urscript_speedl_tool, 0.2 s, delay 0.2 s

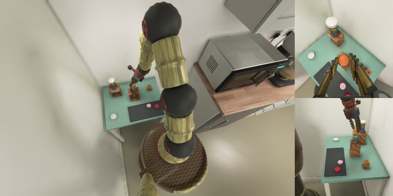R -122 832 590, -37 90 22, 50 0 87, 37. Camera 1085, 0 88 47, 100 0 0

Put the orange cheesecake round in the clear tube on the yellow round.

speedl(in_tool([0.000, 0.000, 0.000, 0.00, 0.00, 0.00]), a=5)
rq_move(154)
